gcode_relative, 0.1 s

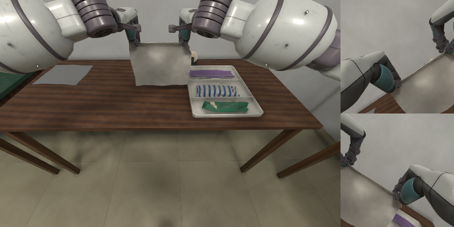R 846 -55 1106, 51 7 -86, 85 10 51, 0, tips 22 49 153, 31 63 155, 6 59 154. L 844 147 1108, 51 -5 -86, -85 9 -51, 0, tips 21 -46 153, 26 -61 154, 6 -58 153. Base. Head 0 49. Camera 233 0 1321, 66 0 -75, 0 -100 0

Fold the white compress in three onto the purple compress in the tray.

T1 G91 G1 X3.0 Y-2.8 Z1.0 A0.0 B0.0 C0.0 S0.4
T2 G91 G1 X3.0 Y-3.3 Z1.0
